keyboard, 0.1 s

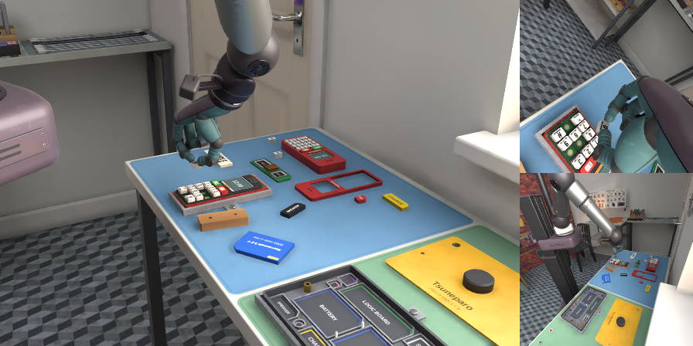R -105 392 892, 0 100 0, -75 0 66, 3, tips 18 34 106, 19 59 108, 6 45 63, -11 42 56, -22 42 51. Base. Camera 450, 0 41 91, 100 0 0

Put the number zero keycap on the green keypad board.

> a2 f4 s6 e6 x3
